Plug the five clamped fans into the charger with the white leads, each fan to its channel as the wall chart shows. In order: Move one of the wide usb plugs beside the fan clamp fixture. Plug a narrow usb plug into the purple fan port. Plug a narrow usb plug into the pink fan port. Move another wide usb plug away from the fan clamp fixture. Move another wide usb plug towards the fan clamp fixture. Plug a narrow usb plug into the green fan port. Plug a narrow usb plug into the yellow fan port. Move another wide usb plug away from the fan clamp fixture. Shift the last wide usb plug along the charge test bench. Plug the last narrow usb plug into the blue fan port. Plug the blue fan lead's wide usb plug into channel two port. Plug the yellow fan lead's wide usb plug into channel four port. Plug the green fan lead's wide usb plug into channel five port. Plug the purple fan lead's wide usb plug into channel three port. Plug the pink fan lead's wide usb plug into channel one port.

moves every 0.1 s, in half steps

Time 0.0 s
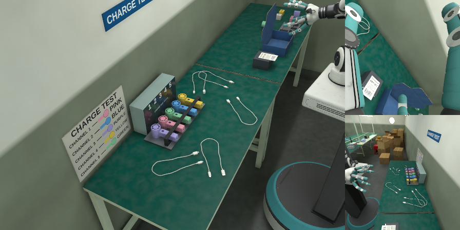C541 R645691657417529547547492588158t500410647i585472647m553573647r447573647l415472647e684611547

hold
B501504500
B505514500
B510528500
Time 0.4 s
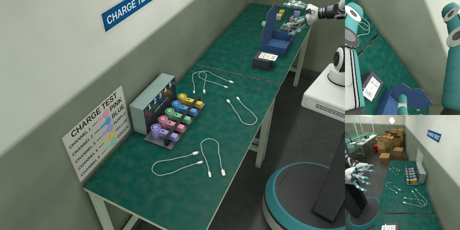C541 R643691656417529547547492588158t500410647i585472647m553573647r447573647l415472647e682611546

B515541500
B519551500
B521556500
R499500502 B521556500
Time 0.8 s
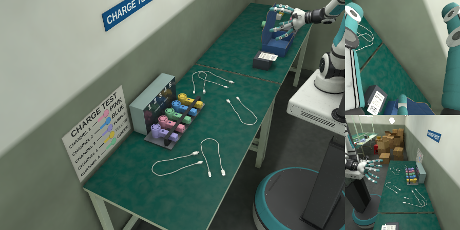C541 R621691644417529547547492588158t500410647i585472647m553573647r447573647l415472647e663611536

B519553500
B516546499
B513536499
B508523500
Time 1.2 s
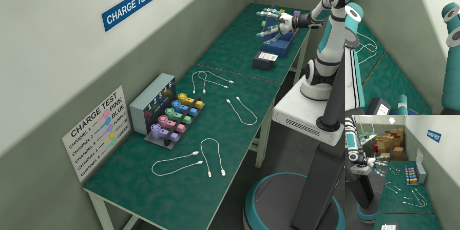C541 R604691635417529548548492588158t500410647i585472647m553573647r447573647l415472647e645611526

hold
hold
B500500500
Ri502499499l498499499
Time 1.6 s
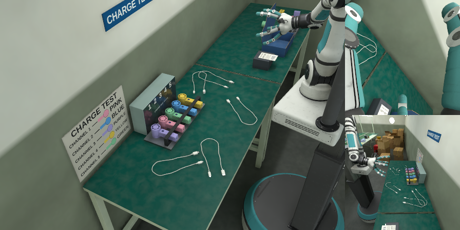C541 R604691635417529548547492588158t500410647i586472647m553573647r447573647l414472647e643611525

Ri510497495l490497495
Ri519494489l481494489
Ri518494489l482494489
Ri516495489l484495489
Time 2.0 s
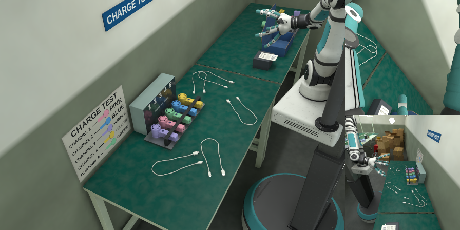C541 R603691634417529548547492588158t500410647i603466637m553573647r447573647l397466637e642611525

Ri512496491l488496491
hold
hold
R498502499
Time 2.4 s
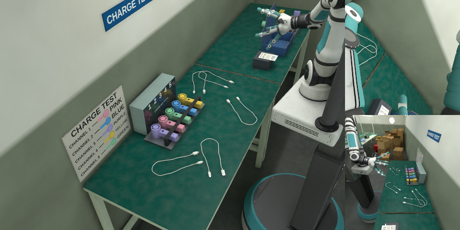C541 R603691634417529548547492588158t500410647i613463629m553573647r447573647l387463629e642611525

R489512488492496498500t500504500m498497500r502497500
R479524474485492495500t500507500m496494500r504494500
R468532463479490493500t500510500m494492500r506492500
R461538456475488492500t500510500m494492500r506492500
